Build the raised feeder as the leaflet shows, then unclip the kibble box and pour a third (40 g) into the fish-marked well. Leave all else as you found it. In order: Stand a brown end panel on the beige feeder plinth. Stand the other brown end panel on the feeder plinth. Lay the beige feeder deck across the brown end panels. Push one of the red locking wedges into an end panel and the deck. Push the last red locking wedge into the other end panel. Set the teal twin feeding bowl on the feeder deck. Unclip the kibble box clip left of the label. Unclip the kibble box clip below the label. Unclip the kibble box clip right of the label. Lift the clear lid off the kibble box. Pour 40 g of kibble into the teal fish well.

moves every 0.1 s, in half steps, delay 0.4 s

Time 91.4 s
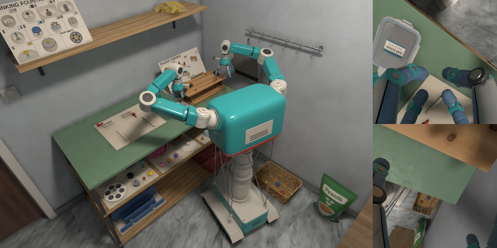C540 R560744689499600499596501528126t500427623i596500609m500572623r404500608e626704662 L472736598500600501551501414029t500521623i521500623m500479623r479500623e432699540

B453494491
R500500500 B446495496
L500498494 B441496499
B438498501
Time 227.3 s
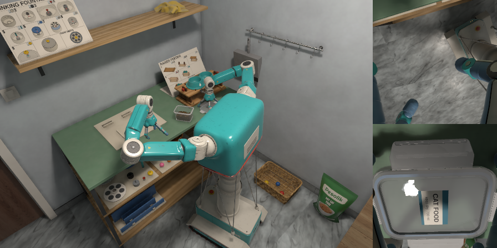C540 R525793648500600500600500492126t500415615i585500615m500585616r414500615e595721657 L434736515500600501533499594066t500540620i595500610m500460620r405500610e425701445

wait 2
R501476499
R501452499t500499500i501500500m500501500r499500500
R503426500
R503408500500502500500t500499499i502500499m500501499r499500499
R501396499500506500500r499500499
R501392499500508500500t500499499m500501499
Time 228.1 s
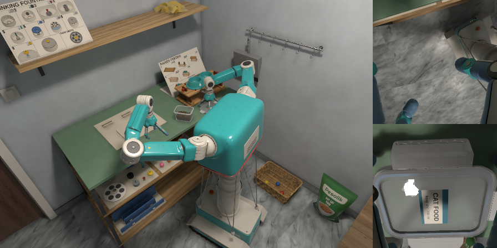C540 R525791648500600500600500492126t500416616i584500616m500585616r416500616e595721657 L434736515500600500533500594066t500540620i595500610m500460620r405500610e425701445

R499392499500508500500t500499499
R489396494500508500500t500498499i501500499m500502499r498500499
R466410480499510499500
R443430464499510499500t500499499i502500499r498500499
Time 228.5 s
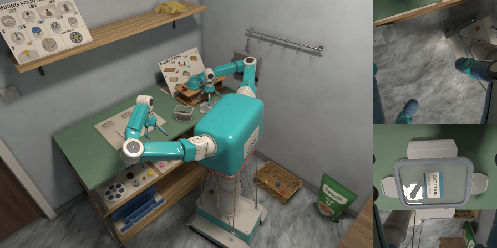C540 R525773648500600500599500490126t500415615i586500615m500585615r415500615e597713655 L434736515500600500533500594066t500540620i595500610m500460620r405500610e425701445

R423458452500508500500m500501499r499500499e404498512
R413482448500508500500t500499499i502500499m500501499r499500499e395500507
R412500446500508500500m500501499
R410512445501508501500t500498499i501500499m500502499r498500499
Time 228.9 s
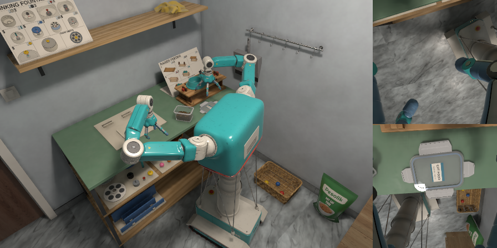C540 R522751646500600500599500483126t500413614i587500614m500587614r413500614e593709655 L434736515500600501533500594066t500540620i595500610m500460620r405500610e425701445

R413520445501508501500
R415528446500508500500t500499499i501500499m500502499r498500499
R419540450499508501500
R429550455500508503500
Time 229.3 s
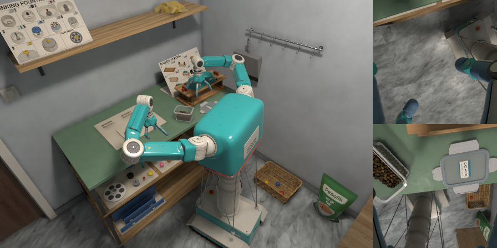C540 R504746636500600499597500477126t500412613i588500613m500588613r412500613e571709657 L434736515500600500533500594066t500540620i595500610m500460620r405500610e425701445

R448546467501506501500
R468536478500504500500
R487520490
hold
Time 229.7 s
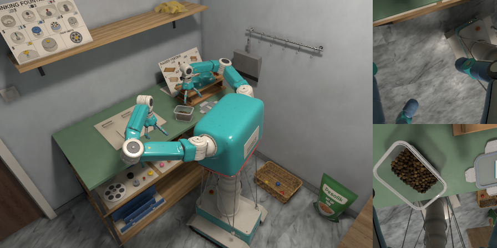C540 R485753624500600499596499471126t500411612i589500612m500590612r410500612e549713653 L434736515500600501533500594066t500540620i595500610m500460620r405500610e425701445

hold
R501496499
hold
hold
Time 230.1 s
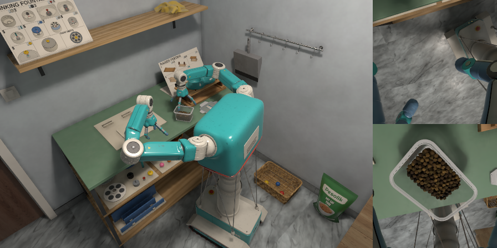C540 R476761619501600500595499468126t500411612i590500612m500590612r410500612e541717650 L434736515500600501533500594066t500540620i595500610m500460620r405500610e425701445

R500510500t500501501i498500501r499500499
R501526501501500501500t500505503i492500505m500495503r505500503
R501542501t500503502i497500502m500497501r503500501
R500550503t500503503i497500503m500497502r503500502
R500548500t500500501i499500500m500497502r504500502
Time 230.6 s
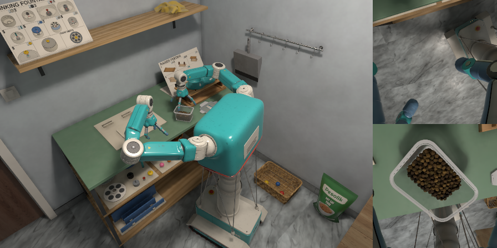C540 R476761619500600500595500468126t500411612i590500612m500590612r410500612e541717650 L434736515500600500533500594066t500540620i595500610m500460620r405500610e425701445

R500538500t500506503i491500505m500489506r511500506
R501526499t500502501i499500501m500497502r503500502
R501518499t500506503i495500503m500496502r504500502
R501508499t500499500i503500499m500503499r497500499
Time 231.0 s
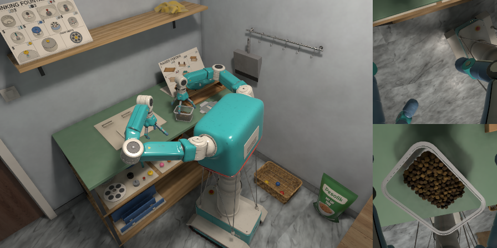C540 R476770620500600500595500468126t500414615i585500615m500587614r413500614e541722650 L434736515500600501533499594066t500540620i595500610m500460620r405500610e425701445

hold
hold
Rt500499499
Rt500505503i495500503m500495503r504500503
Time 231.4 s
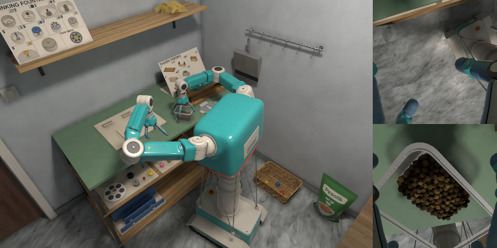C540 R476777620500600500595500468126t500418617i582500617m500581617r419500617e541725650 L434736515500600501533499594066t500540620i595500610m500460620r405500610e425701445

Rt500513507i487500507m500487507r512500507
Rt500512506i487500506r513500506
Rt500510503i488500504m500488504r513500504
Rt500502500i490500501m500502499r511500502
Rt500494497i487500500r513500500
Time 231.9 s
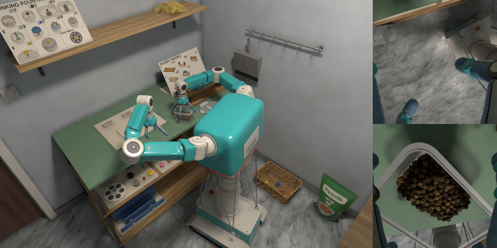C540 R476778620500600500595500468126t500419618i582500618m500582618r418500618e542726650 L434736515500600501533499594066t500540620i595500610m500460620r405500610e425701445

Ri489500500r512500500
Ri489500500m500502499r511500500
Ri488500500r512500500
Ri488500500r512500500
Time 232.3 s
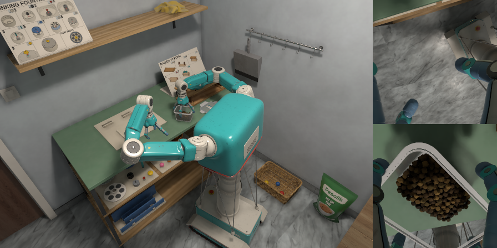C540 R476778620500600500595500468126t500427622i566500623m500576621r434500623e542726650 L434736515500600500533500594066t500540620i595500610m500460620r405500610e425701445

Ri488500500r512500500
Rt500515506i492500500m500491504r508500500
Rt500528507i473500496m500471508r527500496
Rt500540505i457500488m500452506r543500488
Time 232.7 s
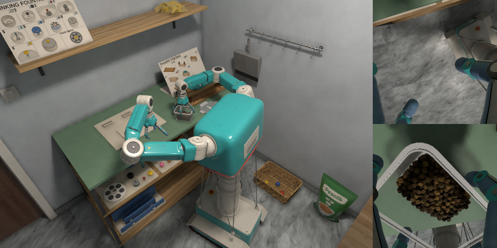C540 R476778620500600500595500468126t500421619i552500623m500579620r448500623e542726650 L434736515500600500533500594066t500540620i595500610m500460620r405500610e425701445

Rt500540503i452500484m500447504r548500484
Rr546500484
Ri456500485m500448503
Ri456500486m500449504r544500486
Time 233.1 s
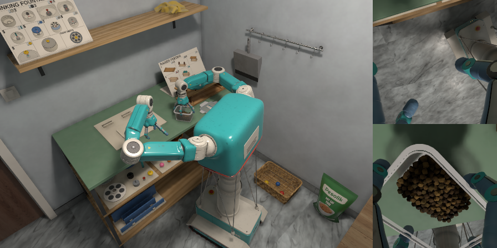C540 R476778620500600500595500468126t500429623i549500623m500575621r451500623e542726650 L434736515500600500533500594066t500540620i595500610m500460620r405500610e425701445

hold
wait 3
R500496500
hold
hold
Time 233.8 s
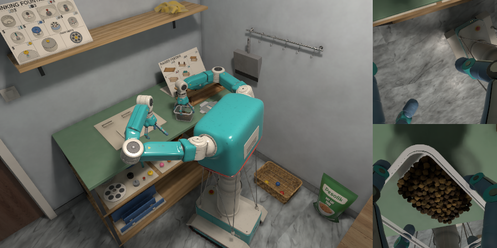C540 R476778620500600500595500468126t500429622i547500623m500574621r453500623e542726650 L434736515500600500533500594066t500540620i595500610m500460620r405500610e425701445

hold
R503480497
R503462497
R504438499500496506500
R504418499500490508500
R506400500500482514500
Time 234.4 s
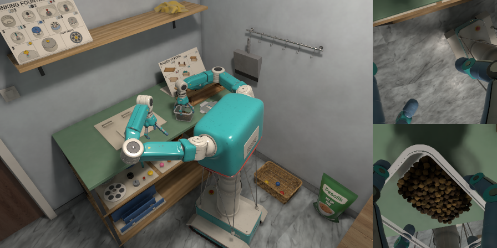C540 R476778620500600500595500468126t500429622i547500623m500574621r453500623e541726650 L434736515500600500533500594066t500540620i595500610m500460620r405500610e425701445

R506394503501476518500
R507392504502472520500t500538503i456501486m500450504r544501485
R507392507504472521500
R510394516505472523500
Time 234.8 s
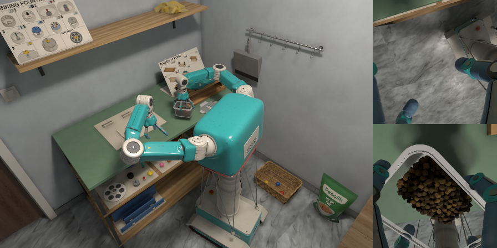C540 R476766620496600500596504471126t500429622i547500623m500574621r453500623e543720651 L434736515500600500533500594066t500540620i595500610m500460620r405500610e425701445

R515400527507470524500
R523422553507472524500
R533446577508472523500t500537503i456501486r544501485
R538466591510474521500i456501486r544501485e593506519
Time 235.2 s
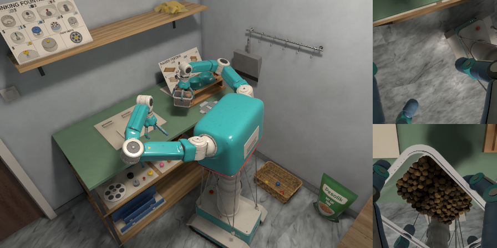C540 R477743621481598500598518490126t500429622i547500623m500574621r453500623e549710652 L434736515500600500533500594066t500540620i595500610m500460620r405500610e425701445

R539478595511474523500i456501486r544501485e593508513
R541484597511474523500i456501486r544501485
R541488597512476521500i456501486r544501485
R539492598514476523500i456502486r544501485
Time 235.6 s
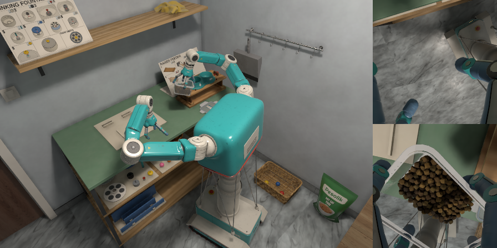C540 R481726632464593499593535513126t500429622i547500623m500574621r453500623e562707655 L434736515500600501533499594066t500540620i595500610m500460620r405500610e425701445

R538492597514476523500i456502486r544502485
R541492597517478523500i456502486r544502485
R541494597517478523500i456502486r544502485
R539494598518480522500i456502486r544502485
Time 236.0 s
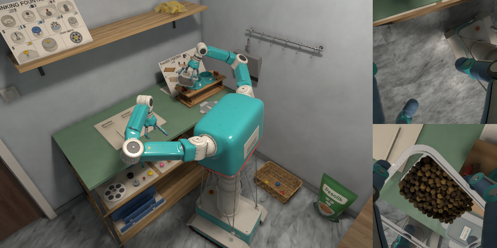C540 R489723654450586498581548533126t500429622i547500623m500574621r453500623e581709657 L434736515500600501533499594066t500540620i595500610m500460620r405500610e425701445

R538494597519480523500i456502486m500451504r544502485
R538496594518480524500i456502486r544502485
R539500587517482526500i456502486r544502485
R536512569515488530500i456502486r544502485
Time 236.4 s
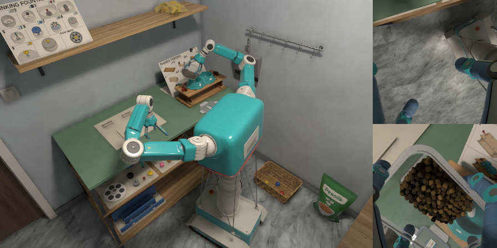C540 R497722675436577497565556551126t500429622i547500623m500574621r453500623e594712656 L434736515500600501533499594066t500540620i595500610m500460620r405500610e425701445

R530522549512492533500t500536503i456502486r544502485
R522520526507496527500i456502486r544502485
R514514509502500520500i456502486r544502485e528510492
R506506500500500511500i456502486r544502485e517504495
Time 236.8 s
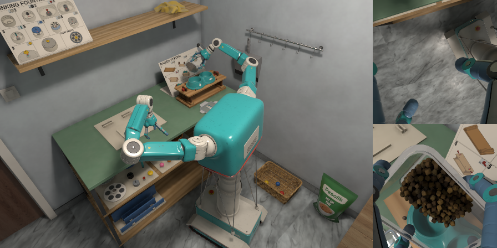C540 R505722696423564496546559567126t500429622i547500623m500574621r453500623e598715655 L434736515500600501533499594066t500540620i595500610m500460620r405500610e425701445

Ri456502486r544502485
R501498499i456502486r544502485
Ri456502486r544502485
Ri456502486r544502485
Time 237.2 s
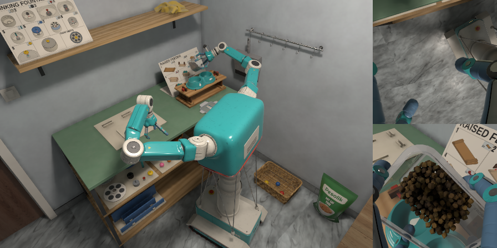C540 R510726703412548497531562572126t500429622i547500623m500574621r453500623e604720654 L434736515500600500533500594066t500540620i595500610m500460620r405500610e425701445

Ri456502486r544502485
Ri456502486r544502485
Ri456503486r544502485
Ri456503486r544503485
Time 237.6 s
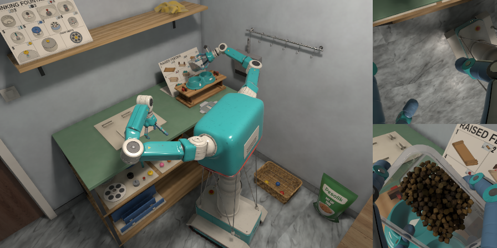C540 R510727703412547496530563571126t500429622i547500623m500574621r453500623e605720654 L434736515500600500533500594066t500540620i595500610m500460620r405500610e425701445

Ri456503486r544503485
Ri456503486r544503485
Ri456503486m500452504r544503485
Ri456503486r544503485
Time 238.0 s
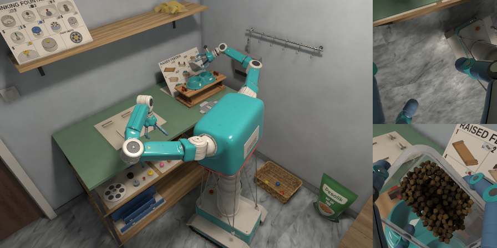C540 R510727703412547496530563571126t500429622i547500623m500574621r453500623e605720654 L434736515500600500533500594066t500540620i595500610m500460620r405500610e425701445

Ri456503486r544503485
Rt500535503i456503486r544503485
Ri456503486r544503485
R504498499501500504500i456503486r545503485
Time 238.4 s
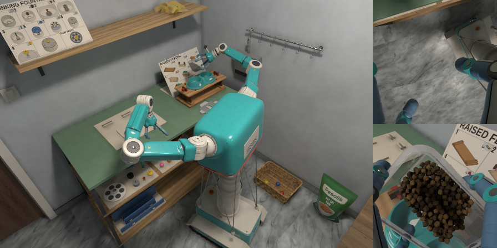C540 R510727703412547496530563571126t500429622i547500623m500574621r453500623e605720654 L434736515500600500533500594066t500540620i595500610m500460620r405500610e425701445

R507508499501500513500i456503486r545503485
R513518499500498520500i456503486r544503485
R516520499498498524500i456503486r544503485
R514518500500500525500i456503486r544503485
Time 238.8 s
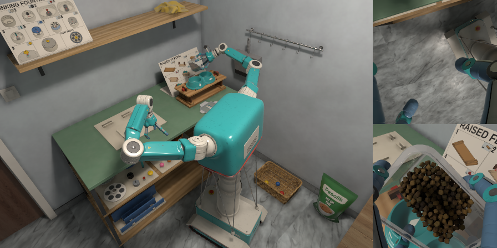C540 R510727703412547496530563571126t500429622i547500623m500574621r453500623e605720654 L434736515500600500533500594066t500540620i595500610m500460620r405500610e425701445

R514514500500500525500i456503486r545503485
R516512499498500524500i456503486r545503485
R516508499498500524500i456503486m499452504r545503485
R508502500500500523500i456503486m499452504r545503485e507538493
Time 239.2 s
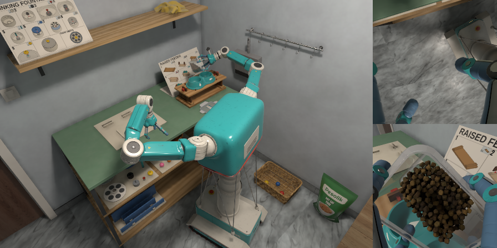C540 R512730703406535496522566572126t500429622i547500623m500574621r453500623e609724652 L434736515500600500533500594066t500540620i595500610m500460620r405500610e425701445

R486498500i456503486m499452504r545503485
R476496498i456504486m499452504r545503485
R500496497i456504486r544504485
R521496499i456504486m499453504r544504485
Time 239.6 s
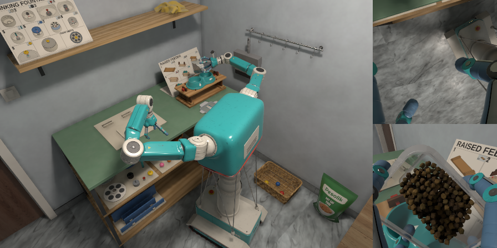C540 R515733703402518496509570571126t500429622i547500623m500574621r453500623e613734650 L434736515500600500533500594066t500540620i595500610m500460620r405500610e425701445

R503496497i456504486m499453504r545504485
R482496498i456504486m499452504r545504485
R500498500i456504486m499452504r545504485
R528496500i456504486m499452504r545504485
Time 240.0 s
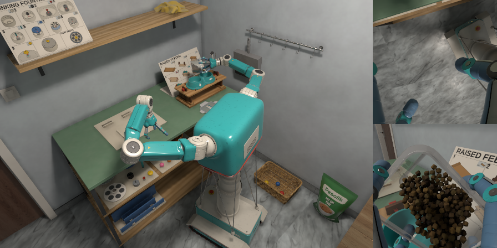C540 R513733703401512496506570571126t500429622i547500623m500574621r453500623e612736650 L433736515500600500533500594066t500540620i595500610m500460620r405500610e425700445

R526496498i456504486m499452504r545504485
R509496497t500543500i452500481m500442502r548500480
Rt500545498
hold
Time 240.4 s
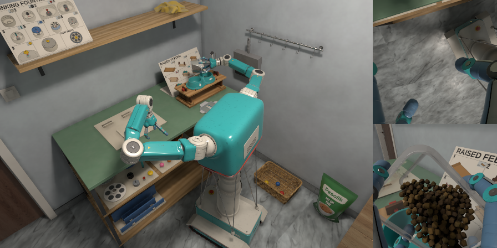C540 R513733703401513496506570571126t500429622i547500623m500574621r453500623e612736650 L433736515500600500533500594066t500540620i595500610m500460620r405500610e425700445

hold
hold
hold
hold
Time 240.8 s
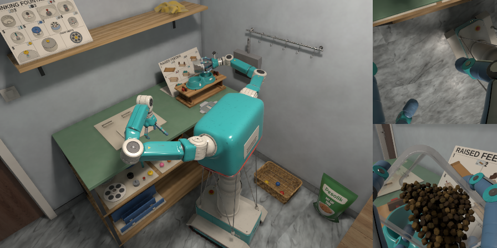C540 R516733703401513496506570571126t500430621i547500623m500574621r453500623e614736650 L433736515500600500533500594066t500540620i595500610m500460620r405500610e425700445

hold
hold
hold
Rt500545498i451500480m500440500r549500480
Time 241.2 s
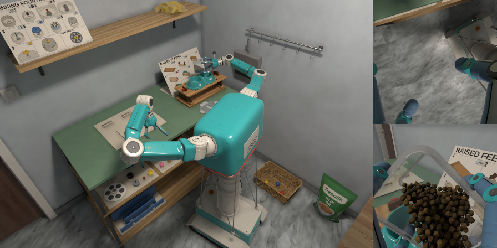C540 R516733703401513496506570571126t500431621i547500623m500574621r454500622e614736650 L434736515500600500533500594066t500540620i595500610m500460620r405500610e425700445

hold
hold
hold
hold
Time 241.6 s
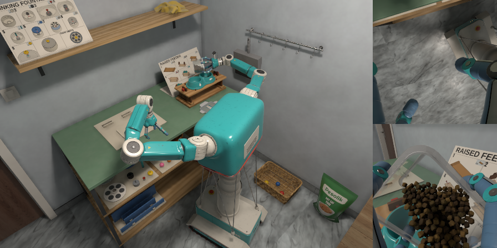C540 R516733703401512496506570571126t500431621i547500623m500574621r454500622e614736650 L434736515500600500533500594066t500540620i595500610m500460620r405500610e425700445

R482496498500500503500
R469496499500500506500
R494496500
R523498500
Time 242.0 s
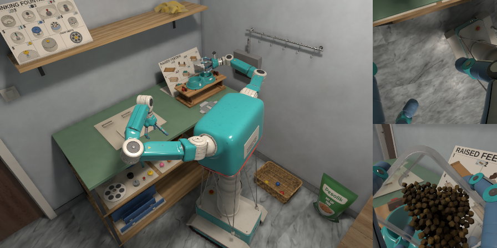C540 R516733703401512496506570571126t500431620i547500623m500574621r454500623e614736650 L434736515500600500533500594066t500540620i595500610m500460620r405500610e425700445

R509496497
R482494498
R494496500
R525498500
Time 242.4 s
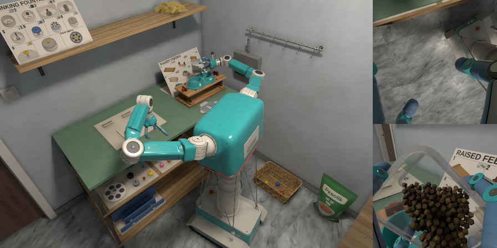C540 R513733703401510496504570571126t500431620i547500623m500574621r454500623e612738650 L433736515500600500533500594066t500540620i595500610m500460620r405500610e425700445

R528496498
hold
hold
hold
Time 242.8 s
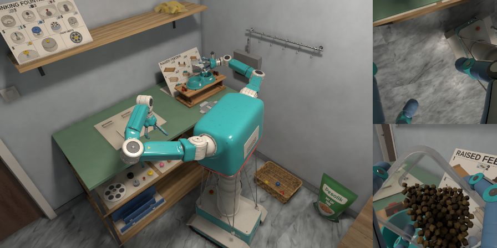C540 R513733703401510496504570571126t500431620i547500623m500574621r454500623e612738650 L433736515500600500533500594066t500540620i595500610m500460620r405500610e425700445

hold
hold
hold
R503498500
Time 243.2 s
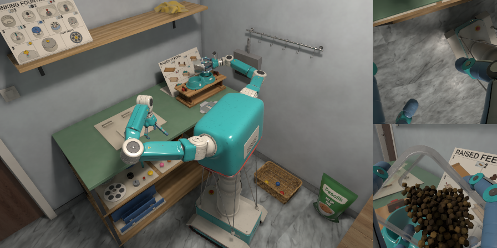C540 R516733703401510496504570571126t500431620i547500623m500574621r454500623e614737650 L433736515500600500533500594066t500540620i595500610m500460620r405500610e425700445

R503498500
hold
hold
hold
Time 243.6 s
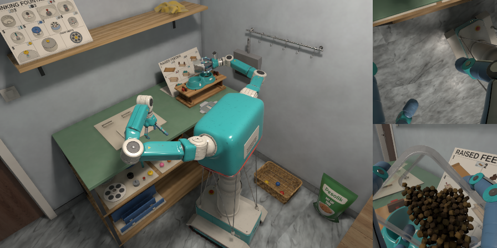C540 R516733703401510496504570571126t500431620i547500623m500574621r454500623e614737650 L434736515500600500533500594066t500540620i595500610m500460620r405500610e425700445

hold
hold
hold
hold
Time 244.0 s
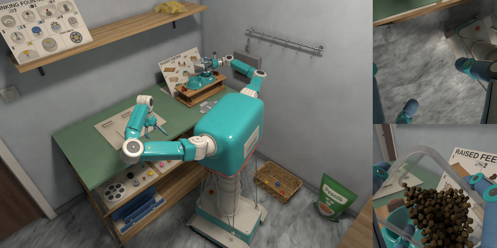C540 R516734704401510496504570571126t500431620i547500623m500574621r454500623e614737650 L434736515500600500533500594066t500540620i595500610m500460620r405500610e425700445

hold
hold
hold
hold
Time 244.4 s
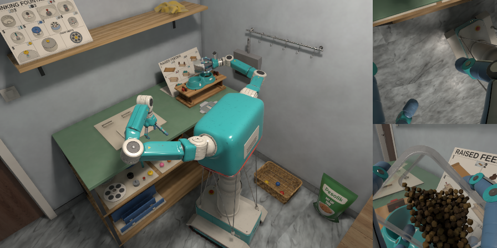C540 R516734703401510496504570571126t500431620i547500623m500574621r454500623e614737650 L434736515500600500533500594066t500540620i595500610m500460620r405500610e425700445

hold
hold
hold
hold
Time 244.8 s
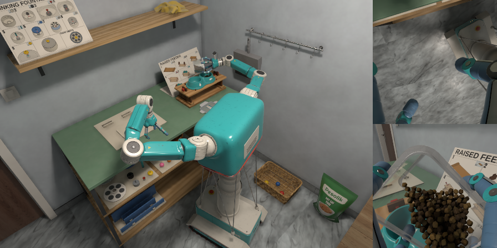C540 R516734703401510496504570571126t500431620i547500623m500574621r454500623e614737650 L434736515500600500533500594066t500540620i595500610m500460620r405500610e425700445

R483496497499502501500
R469496497
R493496498500500503500
R523496500
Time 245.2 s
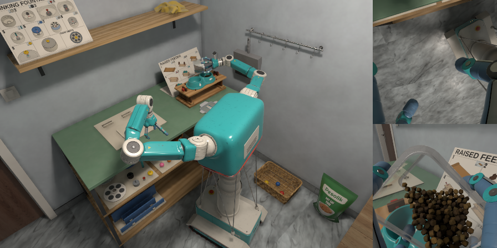C540 R516734703401510496504570571126t500431620i547500623m500574621r454500623e614737650 L434736515500600500533500594066t500540620i595500610m500460620r405500610e425700445

R510498499
R482496498
R493496498e499494501
R525496500
